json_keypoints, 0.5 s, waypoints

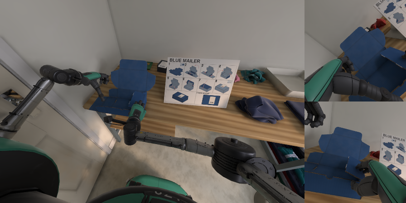R 443 207 853, 43 38 -82, 90 -19 38, 46, tips 17 47 122, 21 106 124, 3 108 125, -13 107 122, -21 38 54. L 482 382 967, 18 -2 -98, -98 13 -18, 94, tips 84 26 92, 23 -81 105, 5 -84 111, -13 -79 106, -32 -69 91. Base. Head 12 42. Camera 119 17 1329, 66 15 -74, 21 -98 -2
{"right": {"points": [391.4, 161.4, 951.1, 413.3, 213.8, 840.5, 472.5, 201.1, 865.6], "thumb": [16.9, 46.6, 122.0], "index": [20.5, 106.0, 123.8], "middle": [3.4, 108.3, 124.7], "ring": [-12.6, 106.9, 121.6], "little": [-20.9, 38.0, 54.4]}, "left": {"points": [461.5, 383.9, 1084.8, 426.9, 389.1, 956.6, 538.1, 373.9, 976.7], "thumb": [83.9, 26.5, 92.1], "index": [23.0, -80.7, 104.9], "middle": [4.7, -84.2, 110.8], "ring": [-13.1, -78.9, 106.1], "little": [-32.1, -68.7, 90.8]}, "base": [0.0, 0.0, 0.000], "head": [0.210, 0.741]}

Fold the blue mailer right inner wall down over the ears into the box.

{"right": {"points": [394.8, 160.3, 940.9, 419.8, 212.0, 832.7, 465.3, 202.3, 849.9], "thumb": [16.9, 50.1, 119.4], "index": [21.5, 105.1, 124.8], "middle": [3.5, 88.2, 126.7], "ring": [-12.1, 106.1, 121.6], "little": [-20.6, 37.9, 54.9]}, "left": {"points": [541.6, 416.5, 1085.2, 504.3, 421.7, 957.4, 617.6, 406.2, 976.3], "thumb": [50.7, 32.5, 108.0], "index": [23.1, -81.2, 105.6], "middle": [5.0, -84.5, 110.6], "ring": [-13.1, -79.0, 105.8], "little": [-31.7, -69.2, 91.3]}, "base": [0.0, -0.1, 0.000]}
